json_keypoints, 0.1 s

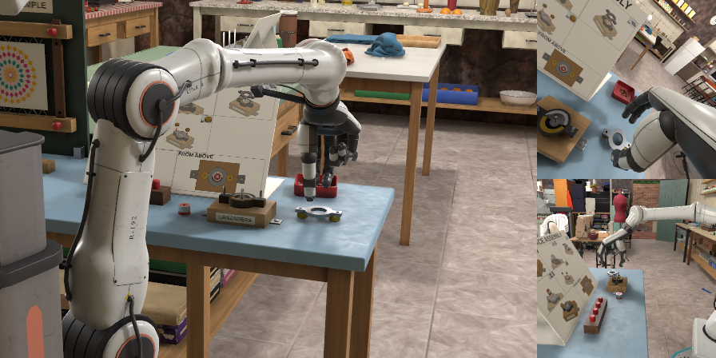R 646 -17 875, 0 0 -100, 96 28 0, 74, tips 21 19 177, 34 115 178, 8 114 178, -14 57 94, -30 55 84. Base. Camera -699 -724 1334, 82 50 -29, 53 -85 3
{"arm": {"points": [646.0, -16.5, 994.7, 600.7, -29.6, 874.8, 690.7, -3.6, 874.6], "thumb": [21.0, 19.5, 176.7], "index": [33.6, 115.1, 177.9], "middle": [8.4, 113.8, 177.7], "ring": [-14.3, 56.7, 93.7], "little": [-30.2, 55.2, 84.3]}, "base": [0.0, 0.0, 0.000]}

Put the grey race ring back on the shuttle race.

{"arm": {"points": [650.7, -24.1, 970.7, 607.9, -38.5, 850.9, 692.6, -10.0, 850.6], "thumb": [21.0, 20.5, 176.7], "index": [33.6, 111.1, 177.9], "middle": [9.4, 111.8, 177.7], "ring": [-14.3, 57.8, 93.7], "little": [-30.2, 55.2, 85.3]}, "base": [-0.2, 0.0, 0.000]}
